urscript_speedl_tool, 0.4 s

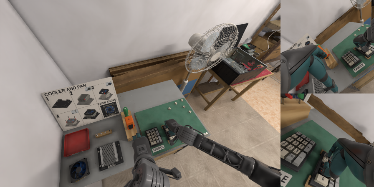R 190 759 249, 1 100 -1, -31 1 95, 10, tips 18 29 106, 17 65 108, 7 43 74, -10 40 66. L 16 551 88, 0 100 0, 23 0 -97, 96, tips 15 12 123, 21 -106 124, 4 -106 125, -13 -107 122. Base. Camera 799, 0 81 59, 100 0 0

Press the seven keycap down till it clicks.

speedl(in_tool([0.000, -0.018, 0.018, 0.06, 0.00, 0.00]), a=5) # right
rq_move(228) # right
set_thumb([0.000, 0.000, 0.000]) # right
set_index([0.000, 0.000, 0.000]) # right
set_middle([0.000, 0.000, 0.000]) # right
set_ring([0.000, 0.000, 0.000]) # right
speedl(in_tool([0.000, 0.000, 0.000, 0.00, 0.00, 0.00]), a=5) # left
rq_move(0) # left
set_thumb([0.000, 0.000, 0.000]) # left
set_index([0.000, 0.000, 0.000]) # left
set_middle([0.000, 0.000, 0.000]) # left
set_ring([0.000, 0.000, 0.000]) # left
set_base([0.000, 0.000, 0.000])
